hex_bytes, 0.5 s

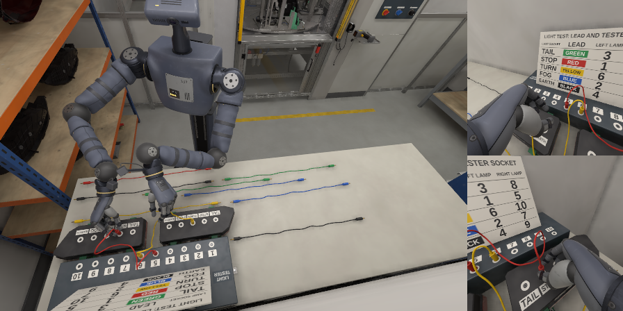R -386 807 247, 47 80 -39, -64 0 -77, 0, tips 15 37 124, 19 58 126, 7 44 64, -10 43 57, -22 42 52. L -223 720 271, -24 86 -45, -82 8 57, 7, tips 15 -31 124, 15 -63 126, 6 -44 74, -10 -40 66, -21 -39 59. Base. Camera 908, 5 79 61, 100 -6 0

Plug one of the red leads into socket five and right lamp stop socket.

7887FE898800800800FFF81D8A078782776D78380080C7F1800800800800800800800800800800800800EDA800800800800800800800800800800800800800800800800800800
